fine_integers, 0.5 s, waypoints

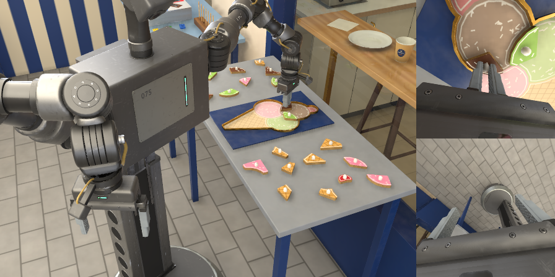R 410 -380 1285, 0 0 -100, -77 -64 0, 110. L 54 734 884, 0 0 -100, 11 -99 0, 13. Base. Camera 957 -664 1945, -56 56 -61, 72 69 -3
40974,-37987,128497,28404,-13385,26,11000,5373,73352,88368,31351,1733,-5,1258,0,0,0

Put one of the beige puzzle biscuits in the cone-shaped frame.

41017,-38032,128459,28506,-13229,36,11000,5384,73378,89243,31371,1792,-8,1959,-1,0,-13
